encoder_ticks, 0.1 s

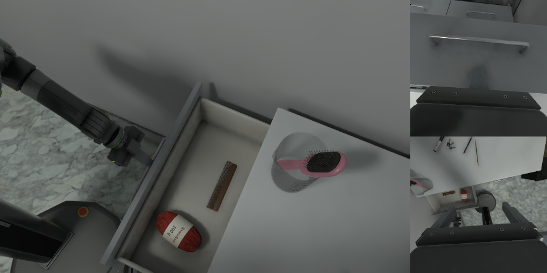R joints 121 -8 5 27 -116 34, 596 88 765, 0 0 -100, 0 -100 0, 110. L joints -44 25 107 18 -18 9, 242 406 163, 70 8 -71, -12 99 0, 0. Torso joints 929. Camera 561 187 1219, -20 33 -92, 85 52 1
3421,1961,2109,2361,725,2432,110,1550,2333,3266,2251,1839,2145,0,929

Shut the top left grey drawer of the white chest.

3420,1961,2109,2360,725,2431,110,1589,2339,3259,2248,1809,2156,0,929
